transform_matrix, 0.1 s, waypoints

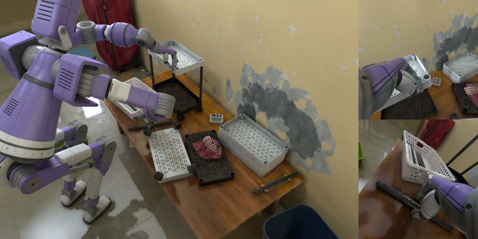R 471 -156 14, 0 0 -100, 70 71 0, 28, tips 16 27 124, 21 72 125, 4 68 125, -12 70 121. L 626 -245 352, -12 -35 -93, -90 43 -5, 0, tips 15 -37 124, 20 -49 125, 4 -49 124, -12 -48 120. Base. Camera -369 -972 1164, 59 42 -69, 56 -83 -3
right matrix: -0.710 0.704 -0.001 0.471 0.704 0.710 -0.001 -0.156 0.000 -0.002 -1.000 0.014; gripper: 0.028; thumb: 0.016 0.027 0.124; index: 0.021 0.072 0.125; middle: 0.004 0.068 0.125; ring: -0.012 0.070 0.121
left matrix: -0.421 -0.899 -0.117 0.626 -0.829 0.434 -0.354 -0.245 0.369 -0.052 -0.928 0.352; gripper: 0.000; thumb: 0.015 -0.037 0.124; index: 0.020 -0.049 0.125; middle: 0.004 -0.049 0.124; ring: -0.012 -0.048 0.120
base: 0.000 0.000 0.000

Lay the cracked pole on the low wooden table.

right matrix: -0.705 0.710 0.000 0.471 0.710 0.705 0.008 -0.156 0.005 0.006 -1.000 0.018; gripper: 0.000; thumb: 0.018 0.051 0.116; index: 0.021 0.057 0.121; middle: 0.004 0.060 0.122; ring: -0.012 0.068 0.121
left matrix: -0.428 -0.897 -0.115 0.626 -0.829 0.440 -0.344 -0.245 0.359 -0.052 -0.932 0.352; gripper: 0.001; thumb: 0.016 -0.067 0.110; index: 0.019 -0.025 0.112; middle: 0.004 -0.046 0.123; ring: -0.011 -0.044 0.118
